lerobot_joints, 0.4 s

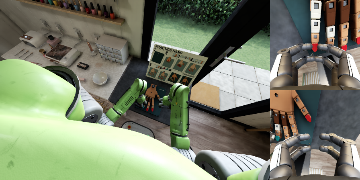R joints -16 -48 79 77 129 136 -137, 362 -115 88, 0 0 -100, 21 -98 0, 22, tips 19 -19 131, 18 19 130, -18 18 130, -18 -18 131. L joints -20 -40 60 81 135 138 -138, 315 82 23, -16 -7 -99, -28 -95 12, 10, tips 19 13 130, 18 -14 131, -18 -5 130, -18 5 130. Torso joints 697. Base. Camera 89 23 763, 41 17 -90, 38 -93 0
{"right_j1.pos": -16.4, "right_j2.pos": -48.4, "right_j3.pos": 78.8, "right_j4.pos": 76.6, "right_j5.pos": 128.9, "right_j6.pos": 136.2, "right_j7.pos": -136.9, "right_grip.pos": 17, "right_thumb_x.pos": 18.9, "right_thumb_y.pos": -19.0, "right_thumb_z.pos": 130.6, "right_index_x.pos": 18.4, "right_index_y.pos": 18.6, "right_index_z.pos": 130.4, "right_middle_x.pos": -18.4, "right_middle_y.pos": 18.3, "right_middle_z.pos": 130.4, "right_ring_x.pos": -18.4, "right_ring_y.pos": -18.2, "right_ring_z.pos": 130.7, "left_j1.pos": -19.5, "left_j2.pos": -40.0, "left_j3.pos": 60.2, "left_j4.pos": 80.6, "left_j5.pos": 135.0, "left_j6.pos": 137.7, "left_j7.pos": -137.8, "left_grip.pos": 8, "left_thumb_x.pos": 18.8, "left_thumb_y.pos": 12.5, "left_thumb_z.pos": 129.9, "left_index_x.pos": 18.4, "left_index_y.pos": -14.0, "left_index_z.pos": 131.0, "left_middle_x.pos": -18.4, "left_middle_y.pos": -5.5, "left_middle_z.pos": 130.3, "left_ring_x.pos": -18.4, "left_ring_y.pos": 4.5, "left_ring_z.pos": 130.0, "t1.pos": 697.3, "forward.pos": 0.0, "left.pos": 0.0, "turn_left.pos": 0.0}

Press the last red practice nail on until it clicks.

{"right_j1.pos": -16.4, "right_j2.pos": -48.4, "right_j3.pos": 78.9, "right_j4.pos": 76.6, "right_j5.pos": 128.9, "right_j6.pos": 136.3, "right_j7.pos": -137.0, "right_grip.pos": 17, "right_thumb_x.pos": 18.9, "right_thumb_y.pos": -19.3, "right_thumb_z.pos": 130.4, "right_index_x.pos": 18.4, "right_index_y.pos": 18.3, "right_index_z.pos": 130.1, "right_middle_x.pos": -18.4, "right_middle_y.pos": 18.2, "right_middle_z.pos": 130.4, "right_ring_x.pos": -18.4, "right_ring_y.pos": -18.1, "right_ring_z.pos": 130.8, "left_j1.pos": -19.5, "left_j2.pos": -39.8, "left_j3.pos": 60.4, "left_j4.pos": 80.1, "left_j5.pos": 134.7, "left_j6.pos": 138.1, "left_j7.pos": -138.2, "left_grip.pos": 12, "left_thumb_x.pos": 18.8, "left_thumb_y.pos": 15.9, "left_thumb_z.pos": 129.5, "left_index_x.pos": 18.4, "left_index_y.pos": -16.7, "left_index_z.pos": 130.9, "left_middle_x.pos": -18.4, "left_middle_y.pos": -8.2, "left_middle_z.pos": 130.7, "left_ring_x.pos": -18.4, "left_ring_y.pos": 7.2, "left_ring_z.pos": 130.4, "t1.pos": 697.5, "forward.pos": 0.2, "left.pos": 0.0, "turn_left.pos": 0.0}
